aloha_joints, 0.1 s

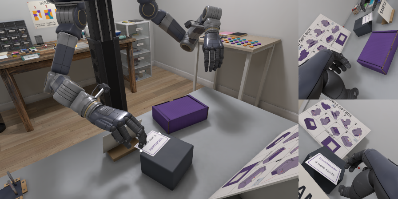R joints 51 40 -48 73 70 -44 -43, 654 -279 103, 46 21 -86, 79 36 50, 40, tips 15 19 124, 24 74 126, 6 74 125, -10 40 66, -22 40 59. L joints 50 53 -54 97 66 -80 -19, 528 178 178, 10 -10 -99, -70 70 -14, 50, tips 15 -14 124, 21 -79 125, 4 -79 125, -12 -80 121, -28 -82 109. Torso joints 567. Base. Camera 1013 -469 473, -71 50 -50, 59 80 -5
[0.874, 0.923, -0.946, 1.699, 1.154, -1.402, -0.335, 0.52, 0.015, -0.014, 0.124, 0.021, -0.079, 0.125, 0.004, -0.079, 0.125, -0.012, -0.080, 0.121, -0.028, -0.082, 0.109, 0.895, 0.705, -0.839, 1.282, 1.213, -0.777, -0.749, 0.42, 0.015, 0.019, 0.124, 0.024, 0.074, 0.126, 0.006, 0.074, 0.125, -0.010, 0.040, 0.066, -0.022, 0.040, 0.059, 0.567, 0.000, 0.000, 0.000]

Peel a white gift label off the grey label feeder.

[0.874, 0.923, -0.946, 1.699, 1.154, -1.402, -0.335, 0.52, 0.015, -0.014, 0.124, 0.021, -0.079, 0.125, 0.004, -0.080, 0.125, -0.012, -0.080, 0.121, -0.028, -0.082, 0.109, 0.882, 0.671, -0.828, 1.244, 1.258, -0.736, -0.837, 0.39, 0.015, 0.021, 0.124, 0.024, 0.072, 0.126, 0.006, 0.072, 0.125, -0.010, 0.040, 0.066, -0.022, 0.040, 0.059, 0.566, 0.000, 0.000, 0.000]
